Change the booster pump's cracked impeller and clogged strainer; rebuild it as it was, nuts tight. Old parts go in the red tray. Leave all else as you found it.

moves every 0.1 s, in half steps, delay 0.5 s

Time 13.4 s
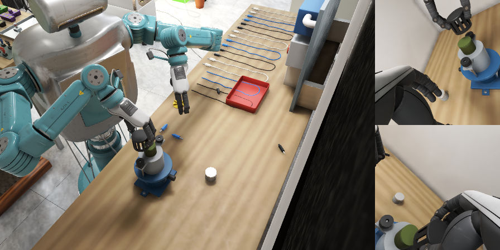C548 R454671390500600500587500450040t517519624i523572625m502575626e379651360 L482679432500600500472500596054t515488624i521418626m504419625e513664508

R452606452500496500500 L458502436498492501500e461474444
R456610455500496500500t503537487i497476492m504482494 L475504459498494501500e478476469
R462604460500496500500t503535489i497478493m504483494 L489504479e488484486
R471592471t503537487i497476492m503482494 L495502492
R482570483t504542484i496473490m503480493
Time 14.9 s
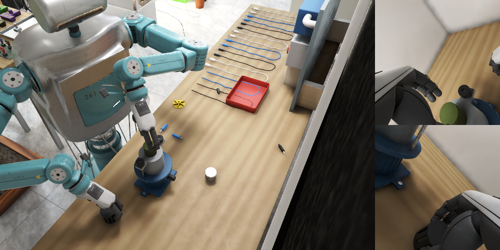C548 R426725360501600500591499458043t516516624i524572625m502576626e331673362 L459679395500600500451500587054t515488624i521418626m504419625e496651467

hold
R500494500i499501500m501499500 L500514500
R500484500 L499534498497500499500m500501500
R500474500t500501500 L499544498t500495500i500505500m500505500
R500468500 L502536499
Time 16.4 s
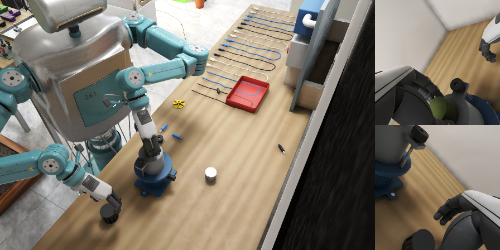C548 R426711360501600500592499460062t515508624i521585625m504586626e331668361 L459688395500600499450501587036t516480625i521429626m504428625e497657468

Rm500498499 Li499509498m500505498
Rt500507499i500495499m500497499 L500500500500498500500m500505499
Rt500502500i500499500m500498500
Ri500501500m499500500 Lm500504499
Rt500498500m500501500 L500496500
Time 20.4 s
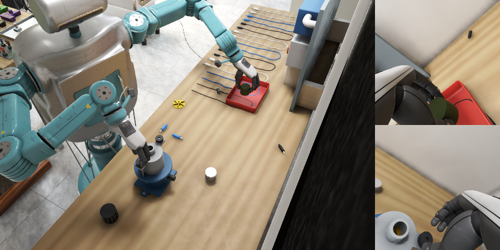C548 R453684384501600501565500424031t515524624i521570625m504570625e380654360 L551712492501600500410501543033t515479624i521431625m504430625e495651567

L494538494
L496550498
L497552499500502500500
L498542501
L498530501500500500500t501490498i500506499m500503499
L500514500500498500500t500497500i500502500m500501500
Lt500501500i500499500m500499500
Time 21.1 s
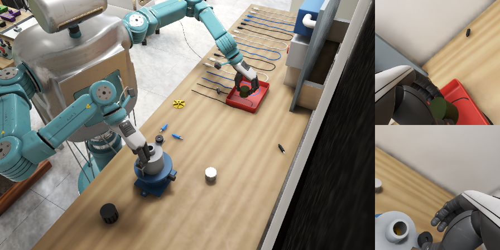C548 R453684384501600501565500424031t515524624i521570625m504570625e380654360 L551716492500600500410500543033t515479624i521431625m504430625e496652566

L500500500500498500500t500501500i500499500m500499500
Lt500502500i500498500m500498500
Lt500502500i500498500m500497500
Lt500505500i500493500m500493500
Lt500507500i500490500m500491500
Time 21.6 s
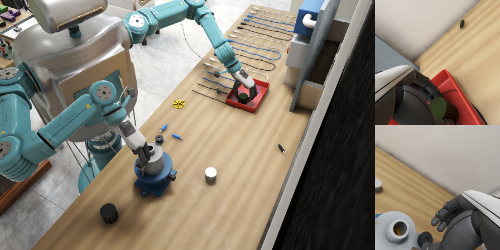C548 R453684384501600501565500424031t515524624i521570625m504570625e380654360 L550725492499600500410500543034t515479624i521431625m504430625e497654564

Lt500505500
L500492500
L500464500
L499438498500502500500
R500500500 L493428493500508500500
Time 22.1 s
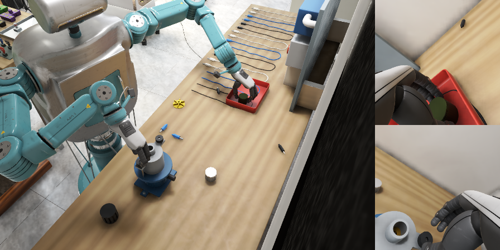C548 R453684384501600501565500424031t515524624i521570625m504570625e380654360 L550725492499600500409500542042t515483624i521427626m504426625e497654564

L480432480500518500500t500495500i500504500m500504500
L454442451500534500500t500489500i500510500m500510500
L430452429500548500500t500497500i500501500m500501500
L415460414500560500500t501493499i500504499m500501499
L413464411500568500500t500498500i500504500m500504500
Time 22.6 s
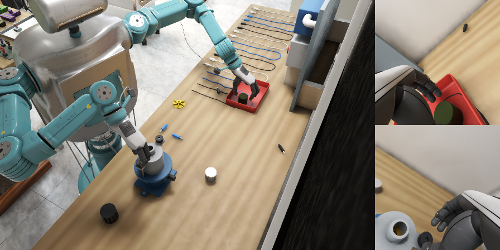C548 R453684384501600501565500424031t515524624i521570625m504570625e380654360 L550719492499600500409500542054t515488624i521419626m504419625e496652566

L412466409498574501500t500497500m500505500
L412468409498578501500t500498500i500504500m500504500e537514450
L410468410498582501500t500497500m500501500
L412466409500584500500t500501500i500501500
L410468410500584500500t500499500i500502500m500501500
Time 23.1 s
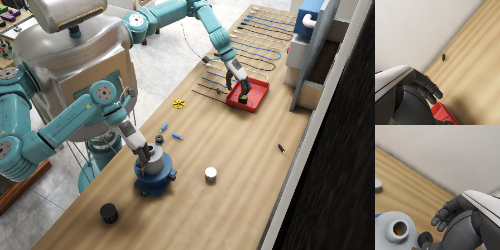C548 R453684384501600501565500424031t515524624i521570625m504570625e380654360 L537704478500600500429500570042t515481624i521424625m504423625e497651565

L412468409498584501500t500493499i500505499m500503500
L412468409498584501500t499500500i501500500m501500500
L410468410500582500500t500501500i500498500m500501500e526504361
L410468410500580500500e513496355
L410468410499576498500e497492349
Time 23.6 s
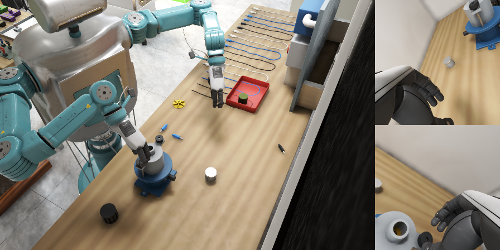C548 R453684384501600500565500424031t515524624i521570625m504570625e380654360 L513695455500600500492500600032t515477624i521430625m504428625e506656550

L409468409497570499500e481490347
L411472412498564501500e467486354
L421480420500552500500
L434492436499540498500
L458508461499524498500
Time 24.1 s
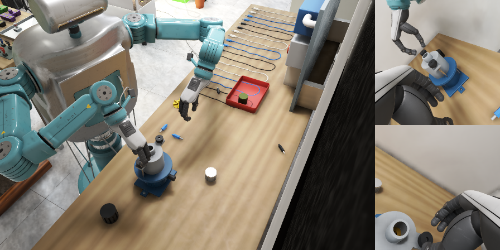C548 R454684384500600501565500424031t515524624i521570625m504570625e380654360 L490687431499600500562500578030t515476624i521431625m504430625e514658516

L481516482498512501500
L496512493
hold
hold
hold
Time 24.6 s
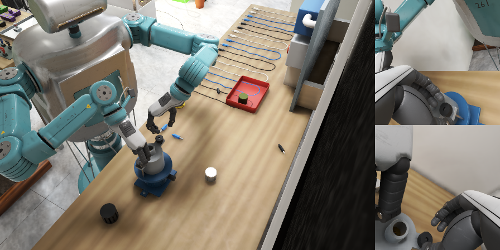C548 R453684383501600501564500424031t515524624i521570625m504570625e380654360 L469681410500600500593500536031t515476624i521430625m504431625e506655481

R500516500498500501500 L500518500502500499500
R498530501 L500534500501500497500
R498532501 L500538500
R500522500500502500500t500502500i500498500m500498500 L501528502t500498500i500502500m500502500
R500512500500500500500t500505500i500496500m500495500 L501514502500498500500t500496500i500504500m500504500
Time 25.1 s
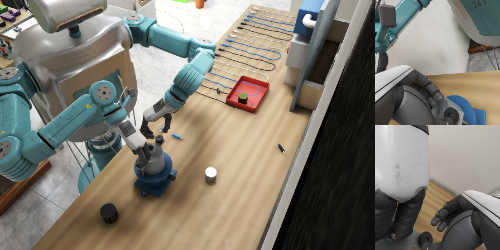C548 R453684384501600501565500424031t515524624i521570625m504570625e380654360 L466683407499600499595501531031t515476624i521430625m504431625e504656477

Ri500496500 L502504499m500504500
Rt500504500i500496500m500495500 Lt500496500i500504500m500505500
Rt500504500i500496500m500495500 Lt500497500i500504500m500505500
Rt500499500i500496500m500495500 Lt500497500i500504500m500505500
R500500500500492500500t500505499i499497499m500499499 L500500500500490500500t500496499i500502499m500501499
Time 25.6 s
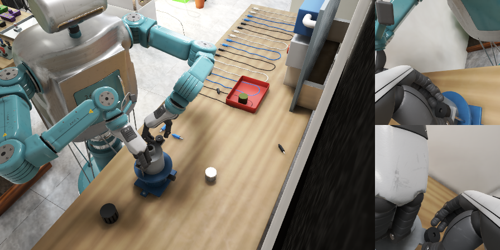C548 R453690384500600500564500423029t515525624i521569625m504569625e379657360 L466690407500600500595500531029t515475624i521431625m504432625e504660478

R498500501501450502500t501516495i499491497m500496498 L500500500502450499500t501485496i500509497m500504498e520494537
R498500504501406502500t502527490i499485494m500493496 L500502500502406499500t502475491i499515494m501507496
R497500502500388500500t502527489i499484494m500492496 L498500501500390500500t503474490i499516494m501509496
R498500501502390499500t502526490i499482494m500490496e436502487 L499500498498390501500t503474490i499517494m500510496
R499500498502392499500 L499500498498392501500t504475490e505500516
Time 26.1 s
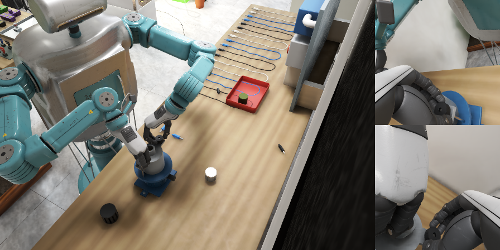C548 R453690383500600500565500424021t515528625i521564626m504563626e379657360 L466690407500600500595500532020t515472624i521436626m504437626e504660478

R499498498502394499500 L499500498500392500500e493524486
R499498498501412497500 L501500497498412501500
R500500500501452497500 L501498497498452501500
hold
L500500500500498500500
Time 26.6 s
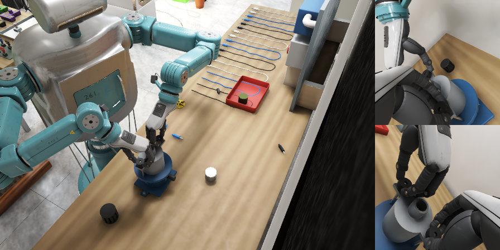C548 R453690384499600500600501496017t516531624i521563625m503563625e365659357 L466690407501600501541499591017t515469624i521437625m504437625e510657490

hold
Rt500526490
R500500500498494501500t500524491i500484494m501492497 L500500500500496500500t503476492i499515495m501509497
R500500500498458501500t499521493i500486495m501493498 L501500497500460500500t502480493i499513496m501508497
R499500498499418503500t499518494i500489496m501494498 L501500497502418499500t502483494i499511496m501507497
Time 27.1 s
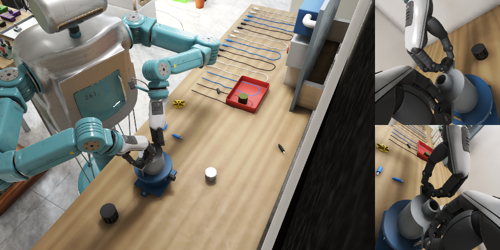C548 R453690384500600500590499544017t516531624i520563625m503562625e364660357 L466690407500600500492500600017t515469624i521437625m504437625e508660487

R499500498501392502500t499516495i499490497m501494498 L501500497500390500500t502484495i499511497m500506498e461476423
R501500497500380500500i499491497m501495498 L501500497500380500500t502485496i499510497e452436416
R501500497500376500500t500515496 L501500497500376500500i499509498e441400417
R501500497500378500500t500513496i499492497e606464548 L502500499501378497500t501487496i499508498m501505498e429390424
R500500500500410500500t500506498i500496499m500498499e575460537 L502500499501410497500t501494498i500504499m501502499e440416448
R500500500500458500500t500500499i501500500m499500500 L502500499499456498500t501500500i501500500m500499500
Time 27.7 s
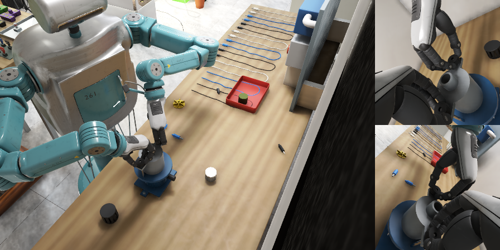C548 R452690384499600499573501568017t515531624i522563625m503563625e369661358 L466690407500600500465500594017t516469624i521437625m504437625e506659482

R500500500498488501500t500499500i500501500m500501500 L500500500500488500500t500501500i500499500e488482493
Ri500502500m500502500 Lt501501500i500498500m500498500
Rt500499500i500503500m500503500 Lt501501500i500497500m500498500
Rt499497500i500504500m500504500 L501500502500500500500t501503500i500496500m500496500
Rt499496500i500504500m500505500 Lt500504500i500495500m500496500
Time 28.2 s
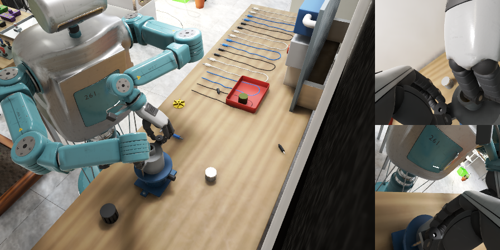C548 R452690383500600501482499598018t515529624i521563625m504563625e393655367 L466690406500600500402500520019t515471624i521437625m504437625e492638463

Rt500497500 L500500500i500497500
R499500498499528498500i500502500e472498483 L499500498500526500500m500498500e509478518
R500500500499576498500m501501500 L500500500501574502500e535466549
R498500501499610498500 L498498504501610502500
R501500504502622499500e388508456 L498500504499622503500
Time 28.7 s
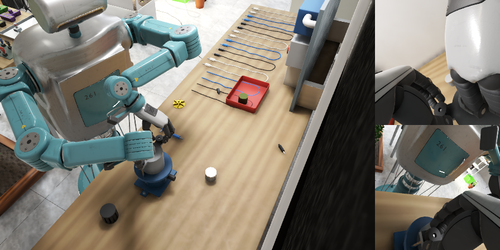C548 R452690383499600500476500597025t515526624i521566625m503566625e394654368 L466690406501600500401500515025t516473624i522433625m504434625e490636463

R505500504502620499500 L499500503498620501500
R508502502502616499500 L502500503498616501500
R503500501502608499500m499501500 L501500502500608500500
R499498503501600497500 L501498502498600501500
R501498502502596499500 L501500502498594501500
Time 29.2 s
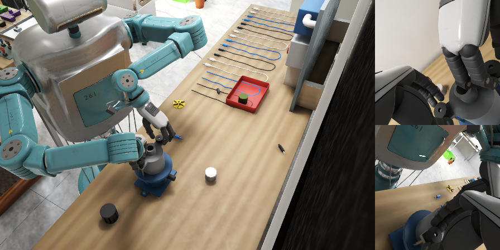C548 R452690383500600499521501598030t515524624i521570625m505568625e382656361 L466690406500600501417500556031t515476624i522430625m504430625e497632471

R503500501502594499500t500505500i500496500m500495500e500492500 L503500501498592501500t500495500i500505500m500505500
R502500499502592499500 L503500501500592500500
R503500501502594499500i500496500m500495500 L502500499500592500500i500505500m500505500e494566468
R504498499500604500500t500504500i500496500m500495500 L501502502500602500500t500496500i500505500m500505500e481576445
R503500498500608500500i500496500m500495500 L502502503500610500500t500501500i499500500m500505500
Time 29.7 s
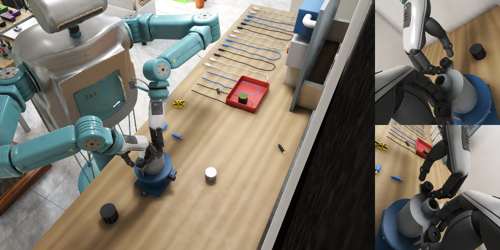C548 R452690383500600499594500534031t515524624i521570625m504570625e362653356 L466690407500600501503499600031t515476624i522430625m504430625e509639491

R502498499499544498500t500501500i499500500m500499500 L499502503500546500500t500497499i499503499m501501499
R498500501500454500500t501506498i499498499m500499499 L498502501502456499500t500492498i499507498m501502498
R497500502501404502500t502512496i499495498m500498498 L498500501501404497500t501486496i500509497m501503498
R497500499500396500500t501514496i500492498m500496498e435504488 L498500501499396498500
R497500499502400499500t500511497e452494493 L500500500498398501500
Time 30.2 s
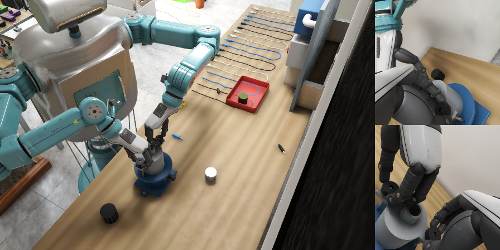C548 R453690384500600500587500451022t515528624i522565625m504565625e369650357 L466690407500600500577500564020t516472624i522435626m504437625e509652487

R497498499502402499500t500512497i500491498m501495499 L500500500498400501500t503489497m500505498e503472512
R499498498500402500500t500511497m501495498 L499500498500400500500
R499500498500398500500 L499500498499398498500
R499500498500394500500e545514507 L499500498499394498500
R499500498500388500500 L499500498499388498500
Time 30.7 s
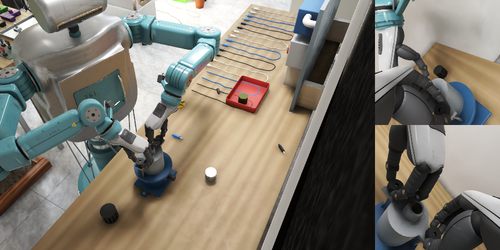C548 R453690384499600499598501478019t516531624i521565625m504564625e364651356 L466690407500600501557499582018t514470624i521437625m504437625e510651490

R499498498499382498500 L499498498499384498500e449480411
R499498498499378498500 L499500498500380500500e435452411
R499500498500376500500 L500500500500378500500e419414419
R499498498500398500500t500506498i500495498m500497499 L502498499501398497500t501494499i499504499m500502500e421416437
R500498500498444501500t500501500i500499500m500499500 L502498499501442497500t500499500i500501500m500501500
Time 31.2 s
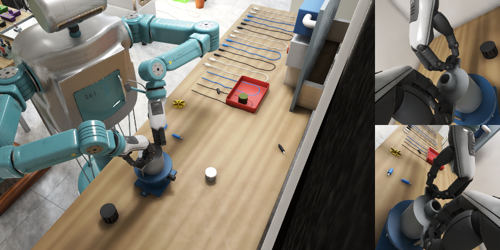C548 R452690383500600500577500563018t515531624i521564625m504564625e366653357 L466690407499600501469499595018t516470624i522437625m504437625e508645485

R500500500497482499500t501500500i500502500m500501500 L500498500499480498500t500501500i500499500m500499500
Rt500499500i500502500m500502500 Lt501501500i500498500m500498500
Rt500499500i500503500m500503500 Lt501501500i500498500m500497500
R499500498498500501500t500498500i500503500m500503500 Lt500502500i500497500m500497500
Rt500497500i500504500m500504500 Lt500503500
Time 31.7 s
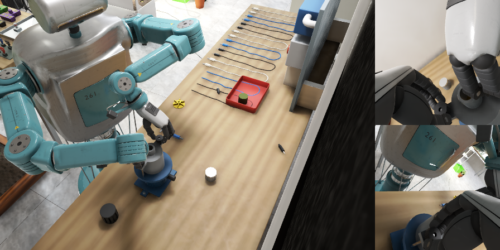C548 R452690383501600501485499599019t515530624i521563625m504564625e391653366 L466690406499600500403499523018t515470624i521437625m504437625e491631465

R500500500 Li500498500m500498500
R500500500500506500500 L500500500500506500500i500498500m500498500
R501500502500544500500t500499500 L500502500500544500500t500501500m500498500e523490528
R499500503500590500500t500499500 L500502500502590499500t500501500
R499500503500618500500e390506452 L497500502502618499500
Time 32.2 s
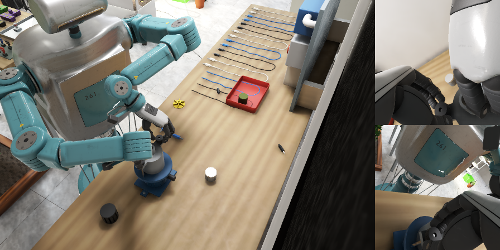C548 R452690383501600500477500597025t515527624i522567625m504567625e393652367 L466690406500600500401500515024t515473624i522434625m504434625e489630463

R502502503502624499500 L497500502501624502500e570514593
R505502504502620499500m499504501 L501500502499618503500
R504502502502612499500 L501500502499612503500e547524579
R501498502502604499500m500501500 L499498503498604501500e530510564
R499498503502596499500 L501498502498596501500
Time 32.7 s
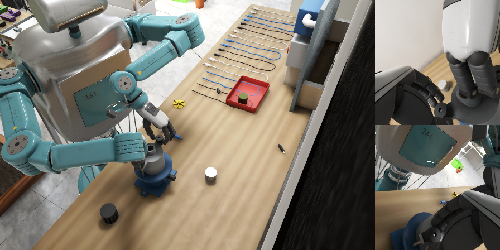C548 R452690383500600499508501600029t515525624i522570625m505568625e385653363 L466690406500600500411500545029t515475624i522431625m504431625e494629469

R501500502502590499500t500501500i500499500m500498500 L503500501499590503500t500499500i499501500m500501500
R503500501502588499500t500504500i500495500m500495500e508488502 L502502499501588502500t500496500i499504500m500505500
R502500499502588499500 L502500499500588500500e507572486
R502498499500592500500t500504500i500495500m500495500 L500500500499590498500t500496500i500504500m500505500e500600467
R504500499500604500500t500504500i500495500m500495500 L504502502500604500500t500501500i500504500m500504500
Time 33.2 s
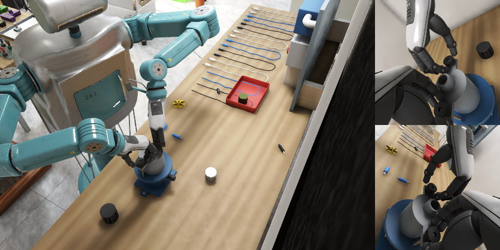C548 R453690384500600499590501544031t515524624i522570625m504571625e363650356 L466690407501600501493499600030t515476624i522431625m504430625e507633490

R503500498500600500500i499500500m500500499 L501502502501602502500i500505500m500499500
R499498498500526500500t500500499i499499500m500499500 L497502502500528500500t500498500i500503500m501500500
R498500501500442500500t501506498i499496499m500498499 L498502501501442497500t500491498i500505498m500502499
R497500502500402500500t501511497i500492498m500495499e427514483 L499500503501402497500t501486496i500507497m500504498
R497500499502398499500t501513497i500490497m501495498e440494492 L499500498500398500500t502487496i500508497m500505498
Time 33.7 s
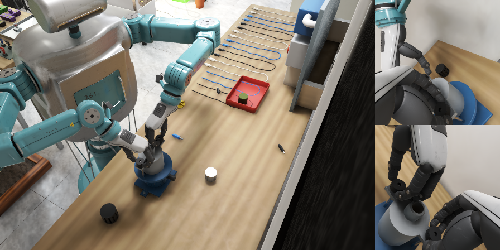C548 R453690384500600500594500466023t515528624i522566625m504566626e365645357 L466690407501600500567499575021t515472624i521435625m504436625e510648489

R498500501502402499500i500489497m501494498 L501500497498402501500
R497498499502404499500 L499498498499404498500t502489497m500506498e501478504
R499500498502404499500 L499498498500406500500
R499500498502404499500e523516502 L499498498498404501500
R499498498502402499500 L501498497500402500500
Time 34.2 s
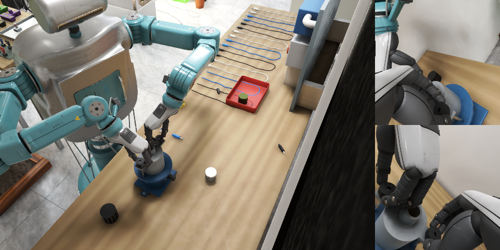C548 R453690384499600499593501464019t516531624i521564626m504564625e366646357 L466690407501600501569499573018t514470624i521437625m504437625e510650489

R499500498500398500500 L501498497500396500500
R499500498500388500500 L501498497500388500500
R499500498500380500500e602506531 L501498497499380498500e438470409
R499500498500376500500 L502500499501378497500e421432416
R499498498499390498500t500508498i499494498m500497499 L502498499501390497500t501492498i499505499m500503499e417420432
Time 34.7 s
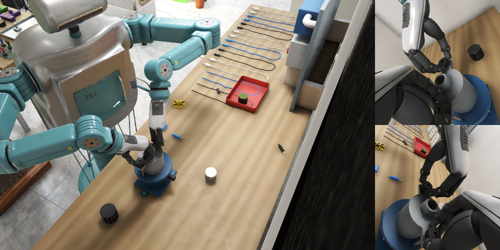C548 R452690384499600500588501547018t516531624i522563626m504564625e363648356 L466690407500600501489499599018t515470624i522437625m504437625e509644488

R500498500500434500500t500502500i500499500m500499500 L500498500499432498500t500498500i500501500m500501500e444446462
R500500500498476501500t500499500i500501500m500501500 L500498500t500501500i500499500m500499500
Ri500502500m500502500 Li500498500m500499500
Rt500499500i500502500m500503500 L500500500500500500500t501501500i500498500m500498500
Rt500499500i500503500m500503500 L500500500t501502500i500497500m500497500
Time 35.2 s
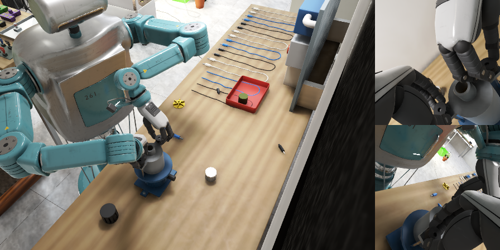C548 R452690383500600500506500600018t516530624i522563626m504563625e386651363 L466690406500600501410499544018t515470624i522437625m504437625e495635468

Rt500496500i500505500m500504500 Lt501503500i500497500m500497500
Rt500496500
R500500500500522500500m500502500 L500500500501522502500t500501500i500498500m500498500
R498500501499568498500 L498500501499568503500t500501500m500498500
R498500501499606498500e399504451 L498500501499606503500e564498573
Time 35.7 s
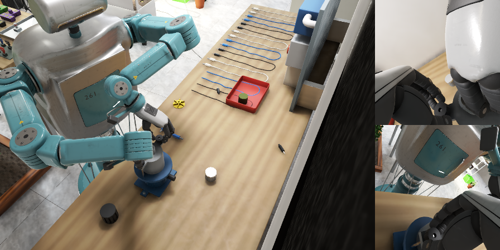C548 R452690383500600500477500597023t516528624i522565626m504565625e393650367 L466690406500600500401500515022t515472624i522435625m504435625e488628463

R499500503500622500500 L497500502500622500500i500499500
R503500505502620499500 L499500503500620500500m501499500e564516590
R507502503502614499500m499503501 L502500503498612501500
R503500501502606499500m500502500e431460490 L501500504498606501500e540518572
R500500500502596499500m500501500 L499500503499598503500
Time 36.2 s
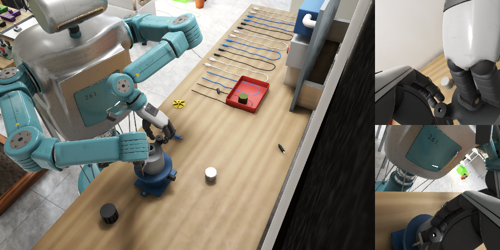C548 R452690383500600499498501600031t516524624i522570626m504569625e388651364 L466690406499600500406499535028t516475624i522431625m503431625e492628467

R501498502502590499500 L503498501499590503500
R502500503502586499500t500504500i499496500m500496500 L503500501498584501500t500498500i499503500m500503500
R503500501502586499500t500505500i499494500m500495500e507498500 L502500499498584501500t500496500i499504500m500505500
R502498499500586500500t499505500i500494500m500495500 L500500500500586500500i500504500m500505500e504572481
R503500498500590500500t499505500i500494500m500495500e548498507 L500502500500592500500t499497500i500504500m500505500e495596460
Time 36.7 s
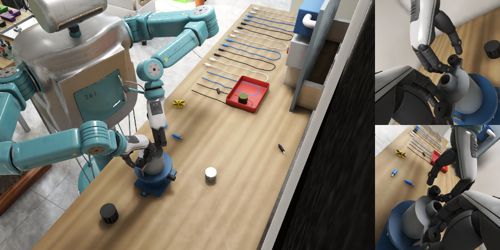C548 R453690384499600499585501553031t516523624i522570626m504570626e364646356 L466690407500600501483499599030t516476624i522431625m504430625e507632488

R503500498500604500500t500504500i500499500m500499500 L504504502500604500500t499502500i500504500m500505500
R502500499499590498500t500501499i500497499m500499499 L501502502500590500500i500504500m500499500
R499500498499510498500t501506498i500494498m500497499 L498502501499510498500t500497499i500502499m500501499
R498500501500430500500t502512496i499490497m500495498e442512485 L499502503501430497500t501490498i500505498m500503499
R496498501500398500500t502515496i499490497 L498500501502398499500t501485496i500508497m500505498
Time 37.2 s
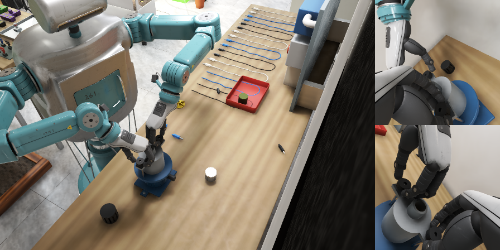C548 R453690384499600500598500478023t515528624i521566626m504566626e363641357 L466690407500600501557500582023t516473624i521434625m504435625e510643491

R497498499500398500500i499489497e440508489 L499500498500400500500t501488497
R497500499502402499500m500496498 L499500498500404500500t502489497
R497498499502406499500t500512496 L500498500500406500500i499507498
R499498498502408499500 L499498498500408500500e490460485
R499498498502406499500e523514502 L499498498500406500500
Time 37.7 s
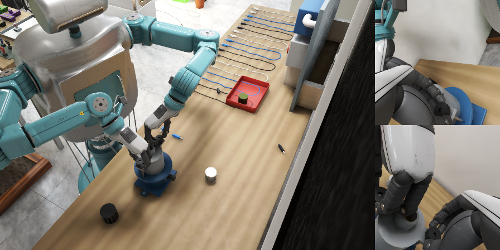C548 R453690384500600500587500450019t515530624i521563626m504564625e369641358 L466690407500600500579500562019t515471624i521437625m504436625e509652487

R499498498502404499500 L499498498500404500500
R499498498500402500500 L502500499500402500500
R499498498500392500500 L502500499500392500500
R501498497500382500500e602508531 L502500499502382499500e438480409
R501498497499376498500 L500500500502376499500e425466411
